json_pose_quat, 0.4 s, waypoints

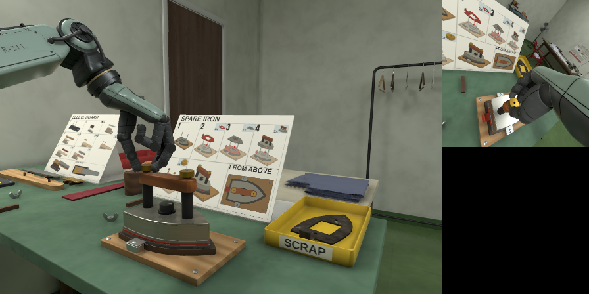R 617 -54 1005, 0 0 -100, 62 -78 0, 16, tips 15 38 148, 32 73 149, 8 74 150, -14 52 67. Base. Camera 165 -450 1108, 89 44 -12, 44 -90 0
{"arm": {"position": [0.617, -0.054, 1.005], "rotation": [0.001, 0.944, 0.330, 0.001], "gripper": 0.016, "thumb": [0.015, 0.038, 0.148], "index": [0.032, 0.073, 0.149], "middle": [0.008, 0.074, 0.150], "ring": [-0.014, 0.052, 0.067]}, "base": [0.000, 0.000, 0.000]}

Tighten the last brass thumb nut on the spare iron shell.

{"arm": {"position": [0.617, -0.055, 1.005], "rotation": [0.002, 0.961, 0.276, 0.001], "gripper": 0.000, "thumb": [0.029, 0.070, 0.135], "index": [0.029, 0.062, 0.145], "middle": [0.007, 0.058, 0.142]}}
